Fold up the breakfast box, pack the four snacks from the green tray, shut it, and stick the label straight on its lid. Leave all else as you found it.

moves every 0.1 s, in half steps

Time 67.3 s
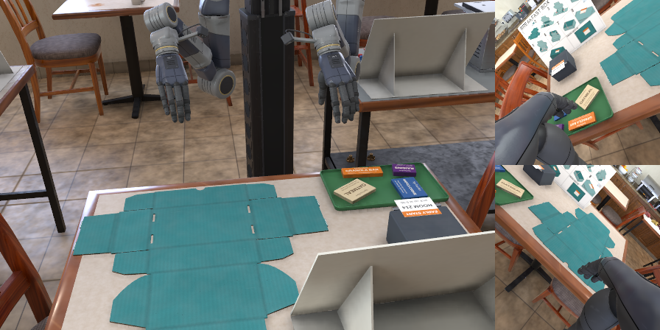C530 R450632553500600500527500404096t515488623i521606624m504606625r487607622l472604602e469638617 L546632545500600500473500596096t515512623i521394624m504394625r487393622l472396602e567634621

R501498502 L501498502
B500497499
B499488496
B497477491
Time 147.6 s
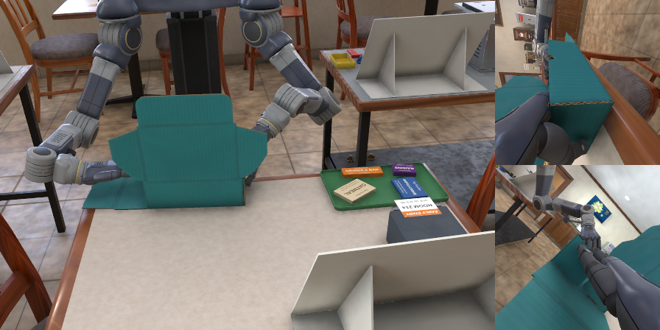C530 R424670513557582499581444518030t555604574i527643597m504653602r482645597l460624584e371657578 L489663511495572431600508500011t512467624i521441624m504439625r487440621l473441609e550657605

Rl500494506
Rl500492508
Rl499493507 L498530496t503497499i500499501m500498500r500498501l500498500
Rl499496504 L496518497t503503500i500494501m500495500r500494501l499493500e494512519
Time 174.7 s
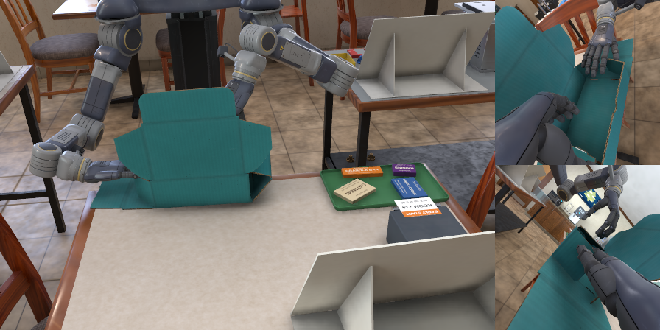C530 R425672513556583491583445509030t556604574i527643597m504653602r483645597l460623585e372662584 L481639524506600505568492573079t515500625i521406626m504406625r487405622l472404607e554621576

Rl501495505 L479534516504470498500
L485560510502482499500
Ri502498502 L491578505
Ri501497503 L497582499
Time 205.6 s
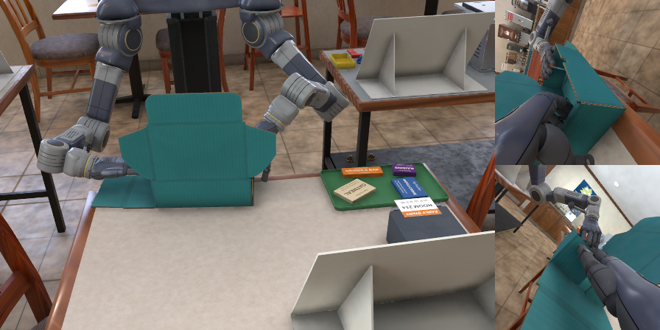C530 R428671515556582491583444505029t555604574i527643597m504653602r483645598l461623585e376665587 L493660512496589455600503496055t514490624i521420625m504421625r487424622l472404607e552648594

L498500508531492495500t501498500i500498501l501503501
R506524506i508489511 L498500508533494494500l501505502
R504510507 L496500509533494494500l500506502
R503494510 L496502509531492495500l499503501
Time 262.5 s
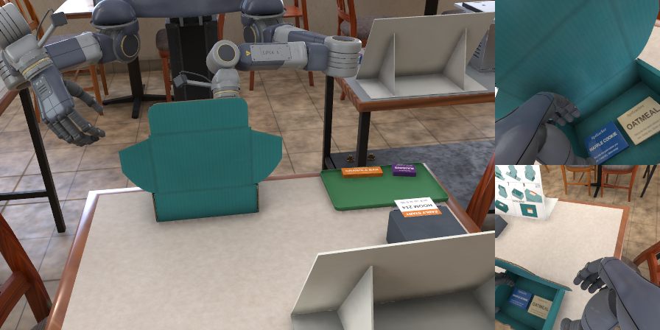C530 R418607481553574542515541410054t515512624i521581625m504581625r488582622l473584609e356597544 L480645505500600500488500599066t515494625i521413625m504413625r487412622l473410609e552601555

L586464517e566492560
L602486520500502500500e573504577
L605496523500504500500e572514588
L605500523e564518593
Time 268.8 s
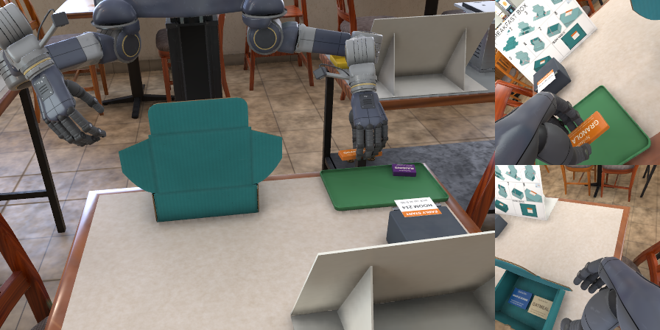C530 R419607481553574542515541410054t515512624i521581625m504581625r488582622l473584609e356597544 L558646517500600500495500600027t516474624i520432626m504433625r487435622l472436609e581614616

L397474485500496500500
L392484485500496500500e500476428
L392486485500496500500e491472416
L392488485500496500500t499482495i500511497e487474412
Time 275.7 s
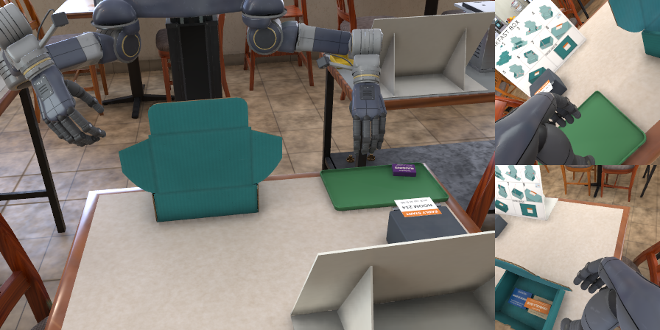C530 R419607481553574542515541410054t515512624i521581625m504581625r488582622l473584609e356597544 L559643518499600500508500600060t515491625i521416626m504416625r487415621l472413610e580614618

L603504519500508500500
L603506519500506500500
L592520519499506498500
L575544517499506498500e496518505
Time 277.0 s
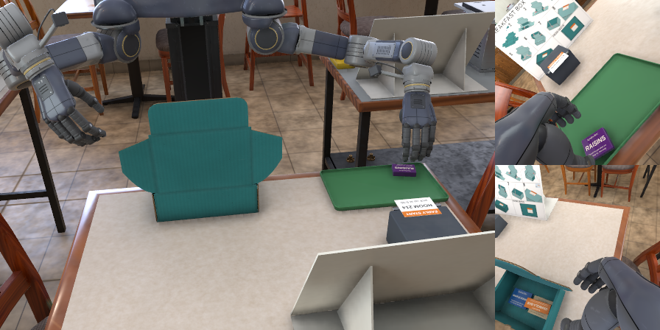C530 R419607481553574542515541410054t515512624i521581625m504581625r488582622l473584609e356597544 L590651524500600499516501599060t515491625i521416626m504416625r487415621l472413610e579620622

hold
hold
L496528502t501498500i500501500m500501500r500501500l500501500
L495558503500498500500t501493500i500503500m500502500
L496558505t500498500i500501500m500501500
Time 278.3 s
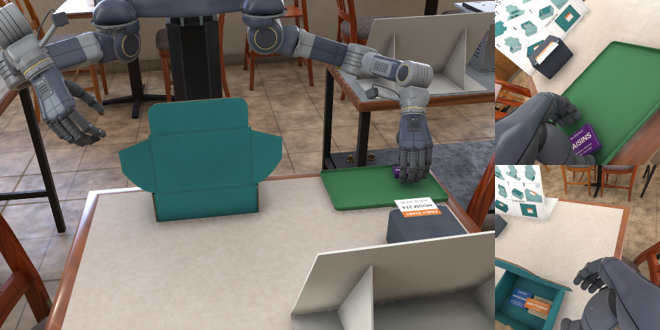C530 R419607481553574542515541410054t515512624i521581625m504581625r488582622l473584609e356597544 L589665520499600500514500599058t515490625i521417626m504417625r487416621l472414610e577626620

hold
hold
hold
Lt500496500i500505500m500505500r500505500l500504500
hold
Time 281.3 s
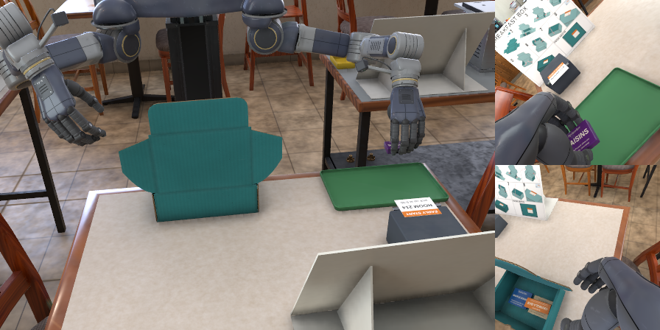C530 R419606481553574542515541410054t515512624i521581625m504581625r488582622l473584609e356597544 L582646519500600500512500599035t515482624i520431626m504432625r488434621l472435609e580616619

L396486488500492500500e504486486
L396490488500492500500
L396490488500492500500
L397492490501490502500e503484460
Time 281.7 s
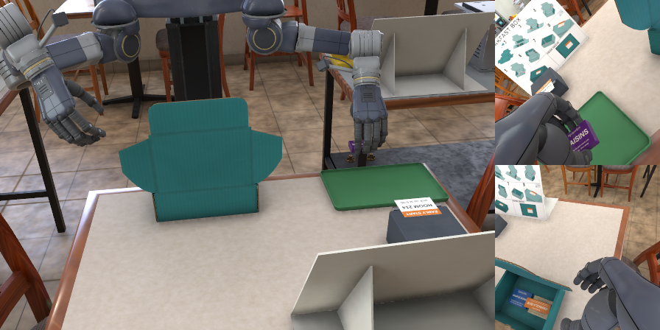C530 R419607481553574542515541410054t515512624i521581625m504581625r488582622l473584609e356597544 L556643516500600500505500600035t514482624i521432626m504432625r488433622l472435609e581614614

L396492488501490502500e502480449
L396490488500492500500e499478439
L394490489500492500500e495476428
L396492488498492501500e485474417
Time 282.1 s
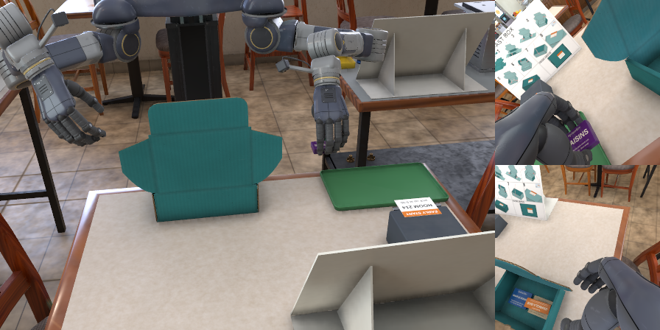C530 R419607481553574542515541410054t515512624i521581625m504581625r488582622l473584609e356597544 L534641513500600500499500600035t514482624i521432626m504432625r488433622l472435609e580608601

L396492488500492500500e478476409
L396492488500492500500e471474404
L398496487501492502500e460480401
L397494485e452478403
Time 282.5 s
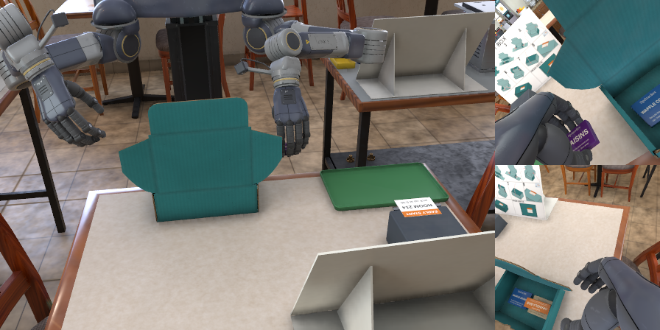C530 R419607481553574542515541410054t515512624i521581625m504581625r488582622l473584609e356597544 L511640510500600500493500600035t514482624i521432626m504432625r488433622l472435609e574603581

L397494483498496501500
L397498483500496500500t501481496r500504499
L397500483500496500500e423488412
L410514485e428492430
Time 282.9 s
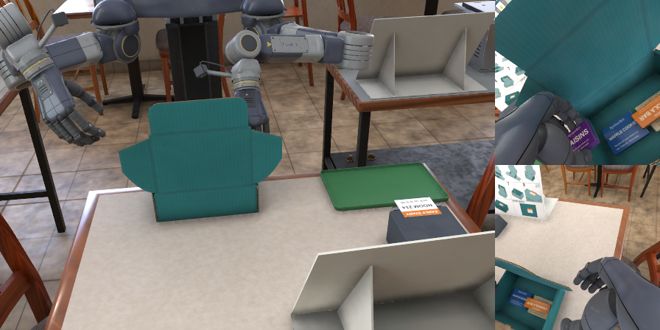C530 R419607481553574542515541410054t515512624i521581625m504581625r488582622l473584609e356597544 L488640506500600500489500599035t514482624i521432626m504432625r487434622l472435609e559599560

L430542488498498501500
L458566493
L484580500
L496574502e498538501
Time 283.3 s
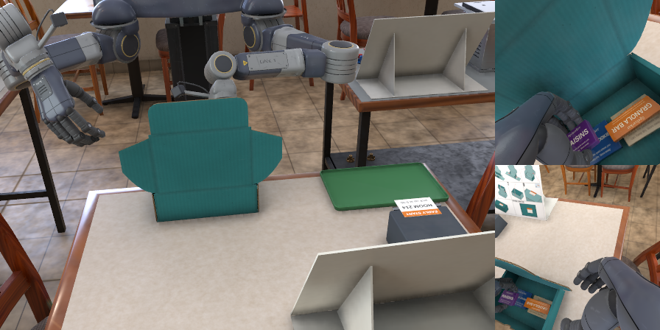C530 R418607481553574542515541410054t515512624i521581625m504581625r488582622l473584609e356597544 L478651504500600500488500599035t515482624i521432626m504432625r487434622l472435609e551605554

L502554504e499524503
L501530502e498514501
L501512502
hold
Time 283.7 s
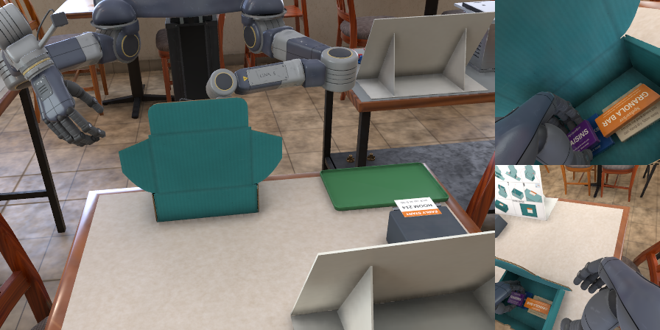C530 R419607481553574542515541410054t515512624i521581625m504581625r488582622l473584609e356597544 L478661504499600500489500599035t515482624i521432626m504432625r487434622l472435609e551609554

hold
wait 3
L502500504
L504500503
hold
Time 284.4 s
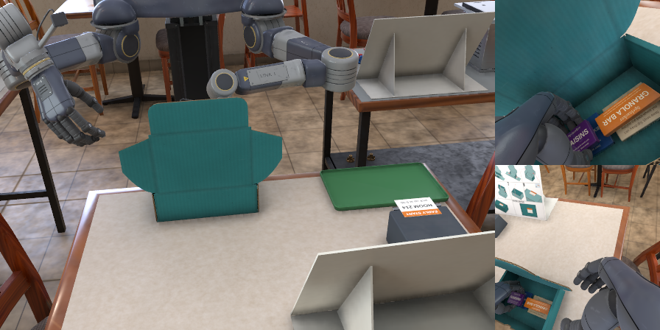C530 R419607481553574542515541410054t515512624i521581625m504581625r488582622l473584609e356597544 L478661504499600500489500599035t515482624i521432626m504432625r487434622l472435609e551609554

hold
hold
Lt501490499i500505499m500502500r500502499
Lt499500500i500501500m500501500r500501500
Lt500502500i500499500m500498500r500498500l500498500
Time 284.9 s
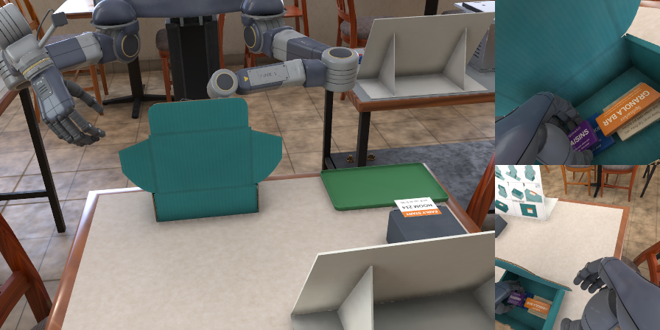C530 R419607481553574542515541410054t515512624i521581625m504581625r488582622l473584609e356597544 L478661504499600500489500599036t515483625i521431626m504432625r487434622l472435609e551609554

Lt500502500i500497500m500497500r500497500l500497500
Lt500503500i500496500m500495500r500495500l500495500
Lt500503500i500496500m500496500r500496500l500496500
Lt500501500i500495500m500495500r500492500l500492500
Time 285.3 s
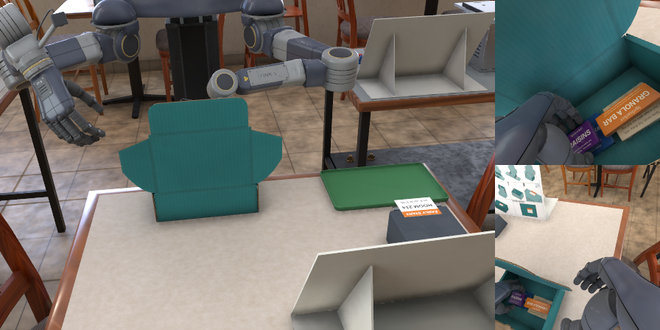C530 R419607481553574542515541410054t515512624i521581625m504581625r488582622l473584609e356597544 L478661504499600500489500599045t515487625i521427626m504427625r487429622l472430609e551609554

Lt500497500m500496500l500490500
hold
hold
Lt500498500
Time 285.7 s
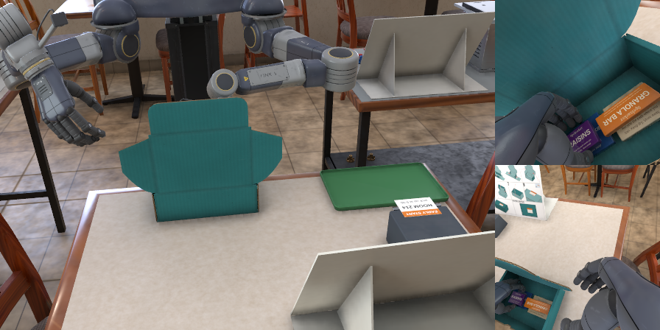C530 R419607481553574542515541410054t515512624i521581625m504581625r488582622l473584609e356597544 L478661504499600500489500599045t515484625i521424626m504424625r487423622l472421609e551609554

hold
L499484503
L500456504
L501428506e501462497
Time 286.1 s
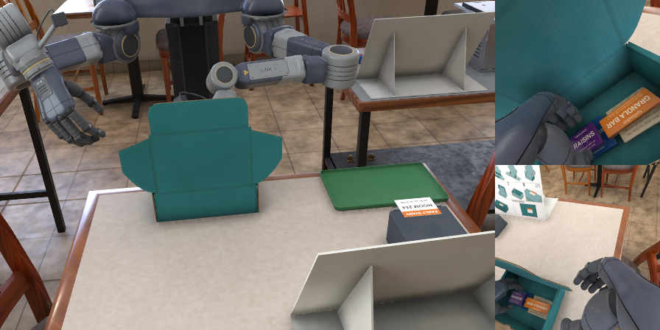C530 R419607481553574542515541410054t515512624i521581625m504581625r488582622l473584609e356597544 L478655505499600500489500599044t515483625i521424626m504424625r487423622l472421609e551607554

L501410506499500498500e497452495
L500402504495500498500e499448498
L501400502488502499500e498454501
L502400499483504498500e500454504
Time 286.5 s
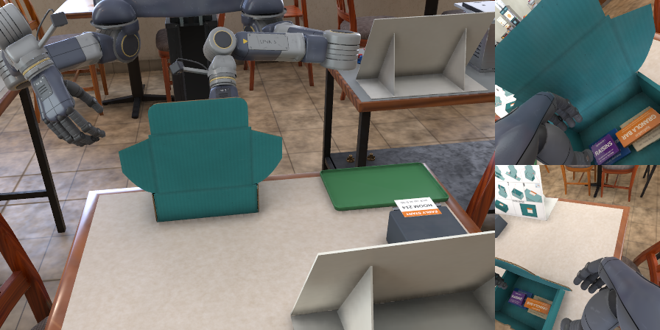C530 R419607481553574542515541410054t515512624i521581625m504581625r488582622l473584609e356597544 L478634505500600493489507599044t515483625i521424626m504424625r487423622l472421609e551596554

L502400499481504499500e502452508
L502400499481504499500e500454509
L503400496480502497500e498454508
L503402494483502498500e495458507
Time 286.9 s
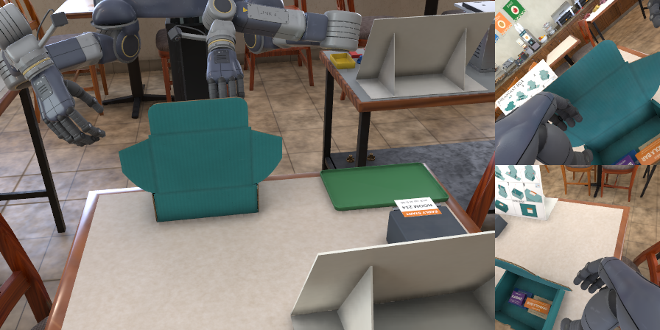C530 R419607481553574542515541410054t515512624i521581625m504581625r488582622l473584609e356597544 L478615503501598480492520598044t515483625i521424626m504424625r487423622l472421609e551586556

L502404487486504499500e495462507
L505408475488502499500e486480496
L507412462e476492486
L508434443
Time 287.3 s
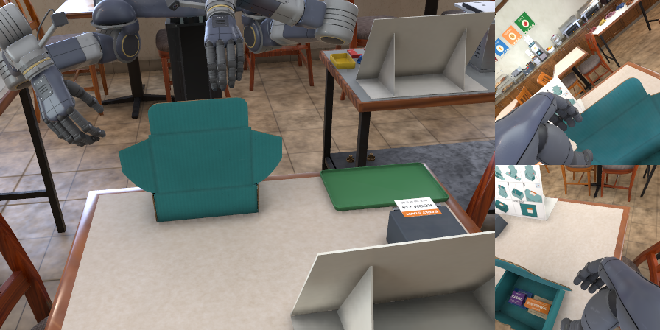C530 R419607481553574542515541410054t515512624i521581625m504581625r488582622l473584609e356597544 L479592496501596473493527596044t515483625i521424626m504424625r487423622l472421609e548580555

L510468422
L510492431
L507500467
hold
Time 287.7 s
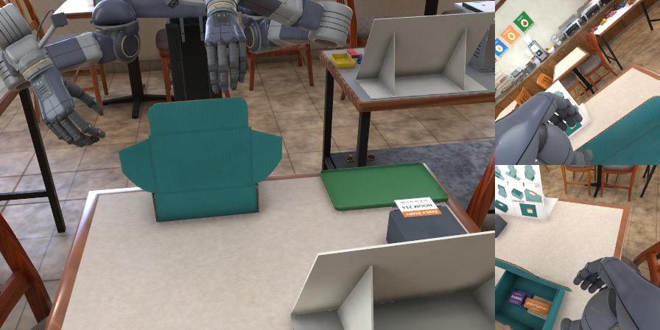C530 R419607481553574542515541410054t515512624i521581625m504581625r488582622l473584609e356597544 L481590484501596473493527596044t515483625i521424626m504424625r487423622l472421609e544580553

hold
hold
hold
hold
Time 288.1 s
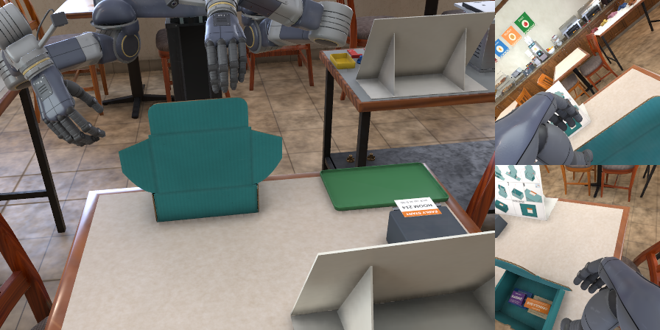C530 R419607481553574542515541410054t515512624i521581625m504581625r488582622l473584609e356597544 L481590484501596473493527596044t515483625i521424626m504424625r487423622l472421609e545581553

hold
L499500503
hold
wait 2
L502516504t500494500i500506500m500505500r500505500l500504500
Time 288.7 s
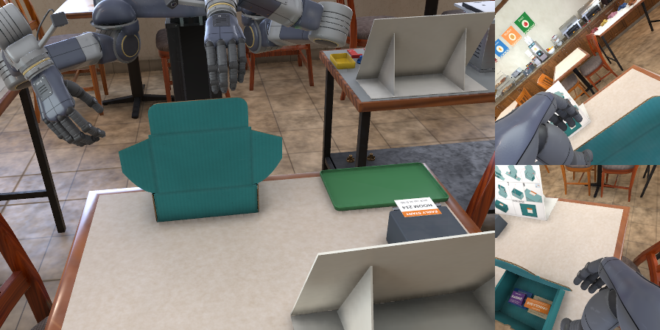C530 R419607481553574542515541410054t515512624i521581625m504581625r488582622l473584609e356597544 L480590484501596473493528596044t515483625i521424626m504424625r487423622l472421609e544581552

L501534502
L501540502i500506500m500505500r500505500l500505500e509520500
L501538502500502500500t500495500i500506500m500505500r500505500l500505500e510518501
L501522502t500495500i500506500m500505500r500505500l501505500
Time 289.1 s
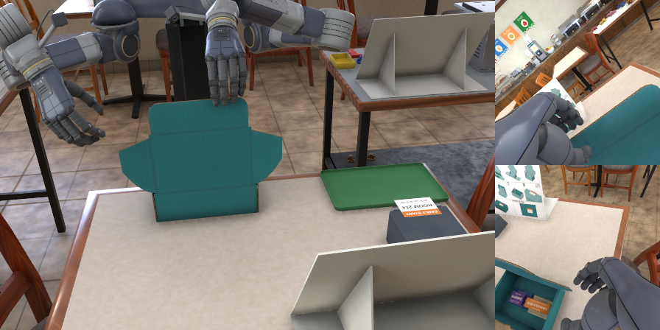C530 R419607481553574542515541410054t515512624i521581625m504581625r488582622l473584609e356597544 L480598484501596472494528596032t515477625i521431626m504430625r487429622l472426609e546585553

Lt500495500i500506500m500505500r500505500l501505500
Lt500495500i500507500m500505500r500505500l500505500
Lt500495500i500506500m500505500r500505500l500505500
Lt500495500i500507500m500505500r500505500l500505500
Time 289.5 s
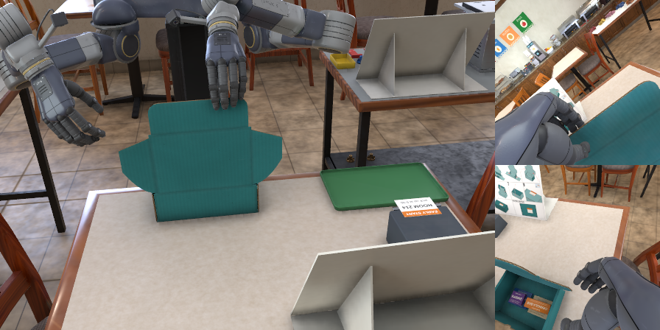C530 R419607481553574542515541410054t515512624i521581625m504581625r488582622l473584609e356597544 L480599484501596472494528596020t515471625i521438626m504435625r487435622l472432609e547585553

Lt500495500i500507500m500505500r500505500l500506500
Lt500494500i500507500m500505500r500505500l500505500
Lt500494500i500507500m500505500r500505500l500506500
Lt500494500m500505500r500506500l500506500
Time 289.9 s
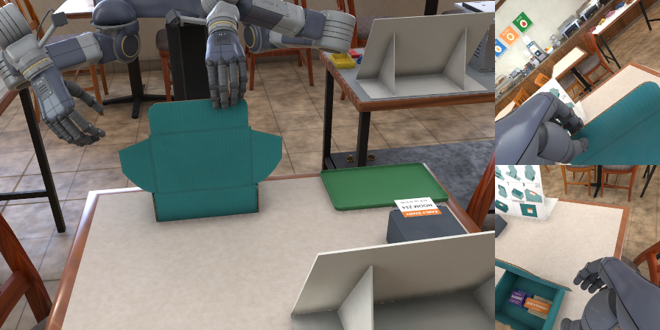C530 R419607481553574542515541410054t515512624i521581625m504581625r488582622l473584609e356597544 L480599484501596472494528596007t515465625i521445626m504441626r487441622l472439609e547585553

Lt500494500m500505500r500506500l500506500
Lt500499499m500505500r500506500l500506500
L499500507497500499500t500490497i499508498m500502499r500508500l500508500
L498502530486500499500t502476490i498516494m500504497
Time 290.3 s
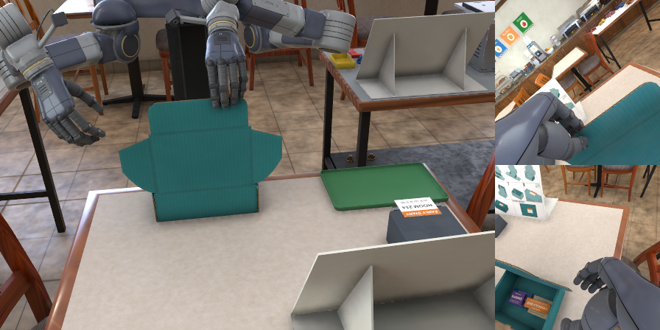C530 R419607481553574542515541410054t515512624i521581625m504581625r488582622l473584609e356597544 L480599485501596472494528596001t515463625i521447626m504447626r487448622l472447610e547585553

L495506555474500498500t505463481i498522490m500507495r501506498
L496514556467498497500t506459478i498522489m500507496r502507497l502503499
L498520547465498498500t506460478i499523489r502508496e524512514
L498526538465500498500r502507496e520514512
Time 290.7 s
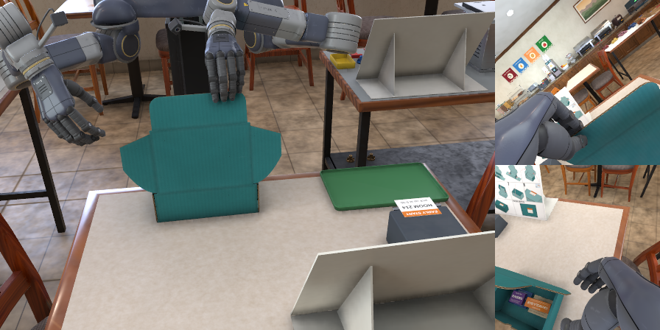C530 R419606482553574542515541410054t515512624i521581625m504581625r488582622l473584609e356597544 L479600495503587450495550587000t515461625i521449626m503449624r487450623l472450610e552587556

L499532532466500500500r502508496l501503499e514520509
L502538524466498500500e508524502
L501542515468498499500r501506497
L502544508468498499500
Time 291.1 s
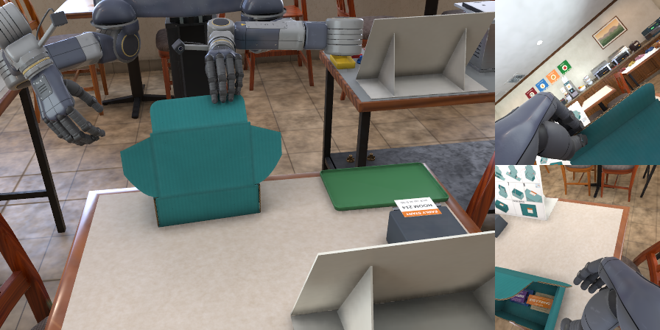C530 R418607482553574542515541410054t515512624i521581625m504581625r488582622l473584609e356597544 L478604500505570429496571570000t516460624i521448626m503449623r487451622l472452609e554590557

L504542507468500499500
L505540504468500499500
L504538500466500500500e488530491
L503538496465500498500e486526487
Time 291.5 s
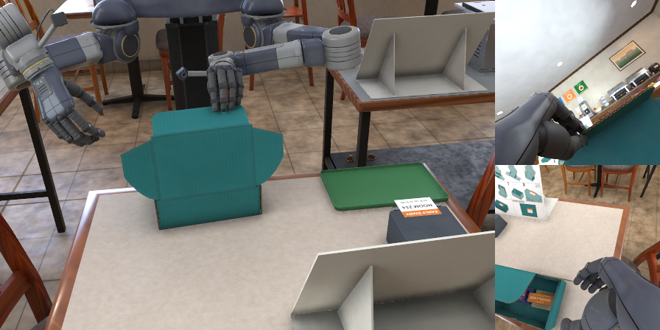C530 R418607481553574542515541410054t515512624i521581625m504581625r488582622l473584609e356597544 L478610500505549413497587549000t516461625i521449626m503449623r487451622l473453609e552596555

L503540494467500497500e481530485
L505542488468500499500
L504542486470500500500e489550492
L501532490482500501500
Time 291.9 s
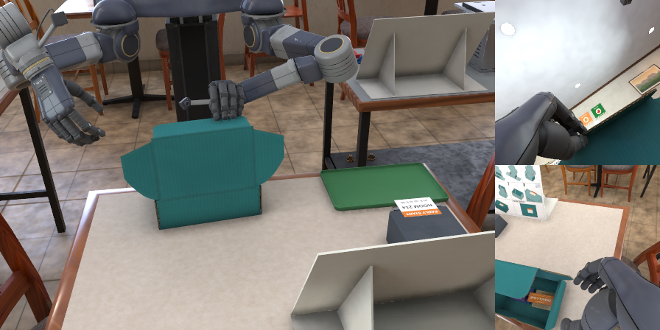C530 R419607482553574542515541410054t515512624i521581625m504581625r488582622l473584609e356597544 L479615499506526404499596526000t515461625i521449626m503448623r487449622l472453609e549604552

hold
hold
hold
R544500501493498499500
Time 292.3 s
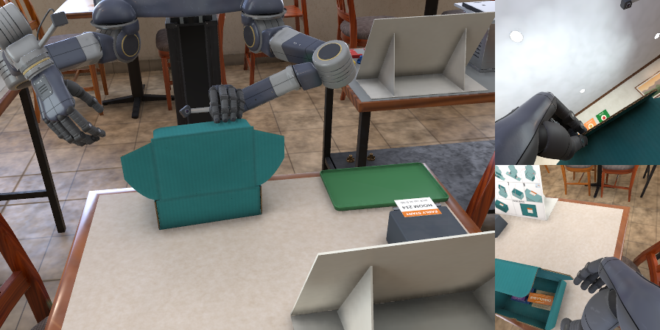C530 R419607481553574542515541410054t515512624i521581625m504581625r488582622l473584609e356597544 L479616498507519402499598519000t515461625i521449626m503447624r486449622l472452609e548605552

R584500500488494499500
R603500501487492498500
R600500501486494499500e537498476
R598500502486494499500e540496476
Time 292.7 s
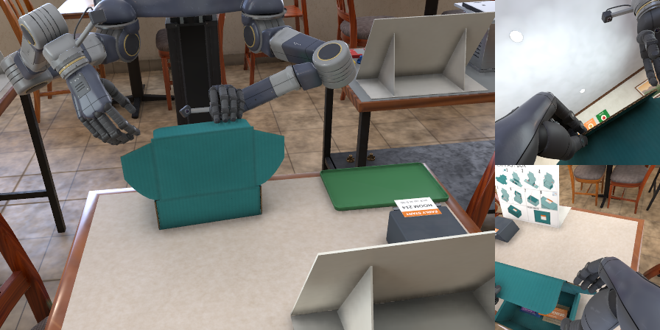C530 R436607481552576538520533408054t515512624i521581625m504581625r488582622l473584609e363598539 L479616498507519402499598519000t515461625i521449626m503447624r486449622l472452609e548605552

R594504502487494498500e539500479
R575520500489494497500
R550536500492496498500 L501512497
R524546503
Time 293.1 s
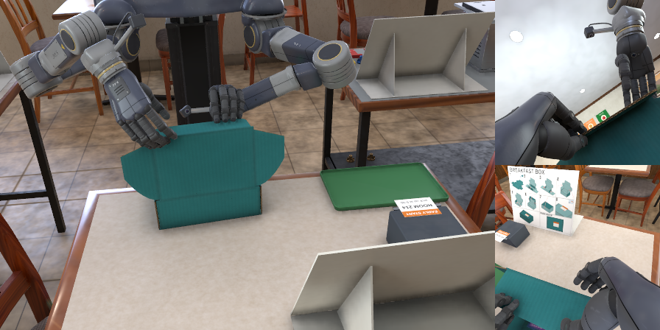C530 R454611481551579534524524406054t515512624i521581625m504581625r488582622l473584609e369601536 L479616498507519402499598519000t515461625i521449626m503447624r486449622l472452609e548605552

R506546503
R499530503
hold
Rt497502500 L501510497
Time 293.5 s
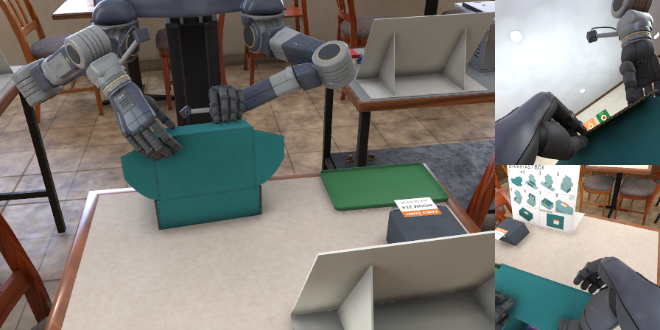C530 R455617481552579534524524406056t518510624i521581625m504581625r488582622l473584609e369605536 L479617498507519402499598519000t515462625i521449626m503447624r486449622l472453609e548606552

Rt496503500
Rt496506500i500496500m500496500r500496500l500495500 Lt503468485i498517492m501506497r502505498
Rt497513500i500488500m500489500r500488500l500488500 Lt501489496i499506498m500502499r501502499
Rm500489500r500488500 Lt500501500i499499500m500499500r500499500l500499500
Rt498513500i500495500m500496500r500495500l500494500 Lt500502499i499498500m500498500r499498500l500497500
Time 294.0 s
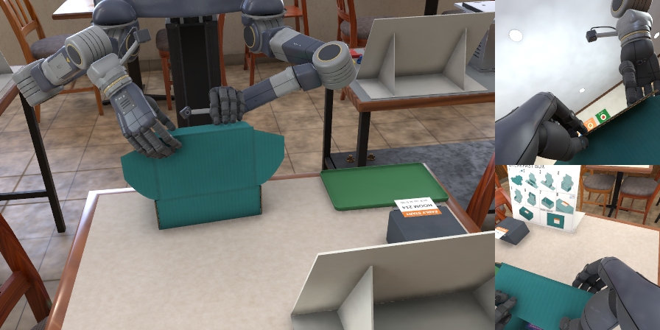C530 R455617481552579534525524406044t517514625i521572625m504573625r488574622l473574609e369605536 L479617498507520402499598520002t515465625i521448626m503447623r487449622l473453609e548606552

R501504502498500501500t498501500l500496500 Lt500501499i500494501m500496500r499496500l499496500
Rt499505499i500498500m500499500r500498499 Lt500501499i500492501m500495500r500495500l499495500
Lt500507499i500487499m500487501r500486500l500486501
R499502503t499508499i500495500m500497500l500499500 Lt500515499i500474498m500482502r500483500l499480501
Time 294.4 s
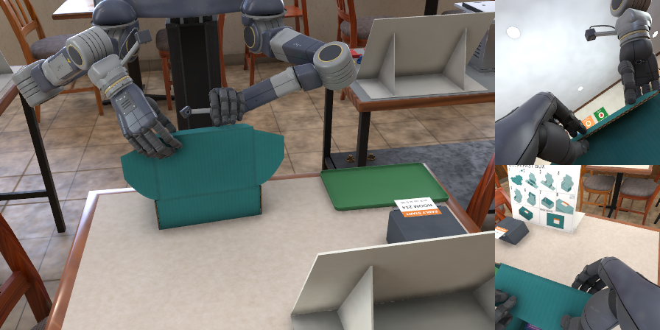C530 R455617481551579533525524406041t517515625i521570625m504572625r488573621l472571609e369605536 L479618497506522403498598522011t515469625i521444627m503441623r486442622l472446609e548606552

Rt499509499m500497500r500499500 Lt500513499i500480497m500486502r501486500
Lt500506500i500489499m500494501r501492500l500487499
hold
Rr500499500 Li500503501m501500500
